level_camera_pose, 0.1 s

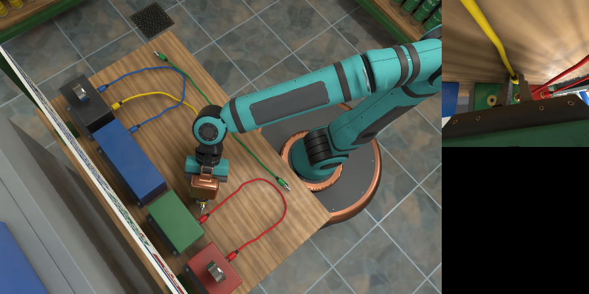R 29 972 181, -6 73 -69, 100 0 -9, 15. Camera 990, 7 94 32, 100 -8 0
R507743295494573431600500491015

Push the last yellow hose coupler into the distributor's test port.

R506741297491573432599500488000
